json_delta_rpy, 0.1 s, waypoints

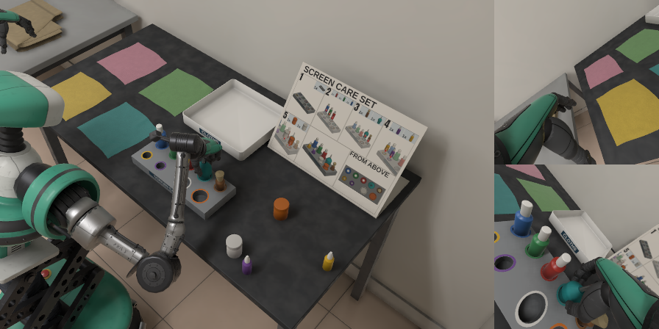R 471 -390 78, -2 -4 -100, 98 21 -3, 33, tips 15 22 124, 24 69 125, 6 70 125, -10 43 56, -22 41 51. L 469 382 215, 0 0 -100, -100 0 0, 96, tips 15 12 123, 21 -106 124, 4 -106 125, -13 -107 122, -28 -104 102. Base. Camera -216 -1005 1124, 55 37 -75, 56 -83 1

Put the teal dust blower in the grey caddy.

{"right": {"position": {"x": 0.2, "y": 0.0, "z": -5.4}, "rotation": {"roll": 0.2, "pitch": -0.3, "yaw": 0.0}, "grip": 0.18, "thumb": {"thumb_x": 0.7, "thumb_y": 10.0, "thumb_z": -2.0}, "index": {"index_x": -0.4, "index_y": -3.8, "index_z": -0.7}, "middle": {"middle_x": 0.5, "middle_y": -5.5, "middle_z": -1.5}, "ring": {"ring_x": -0.3, "ring_y": -0.6, "ring_z": -0.4}, "little": {"little_x": 0.3, "little_y": 0.0, "little_z": -0.1}}, "left": {"position": {"x": -0.2, "y": 0.4, "z": 0.2}, "rotation": {"roll": 0.0, "pitch": 0.3, "yaw": 0.0}}}
